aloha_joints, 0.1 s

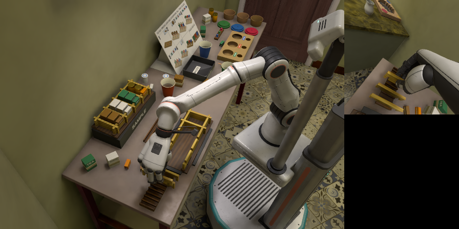R joints -68 23 91 24 53 -84, 198 637 118, 0 0 -100, -42 91 0, 4, tips 21 52 176, 34 77 178, 10 78 177, -14 58 83, -30 58 75. Torso joints 461. Base. Camera -296 1007 1188, 50 -44 -75, -64 -77 1
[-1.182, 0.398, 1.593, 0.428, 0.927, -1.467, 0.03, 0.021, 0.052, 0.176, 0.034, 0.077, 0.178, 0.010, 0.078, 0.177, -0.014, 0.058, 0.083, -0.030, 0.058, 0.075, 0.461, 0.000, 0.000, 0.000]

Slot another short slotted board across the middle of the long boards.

[-1.129, 0.312, 1.675, 0.423, 0.973, -1.525, 0.00, 0.024, 0.080, 0.166, 0.030, 0.063, 0.172, 0.008, 0.066, 0.171, -0.014, 0.059, 0.080, -0.030, 0.059, 0.072, 0.460, 0.000, 0.000, 0.000]
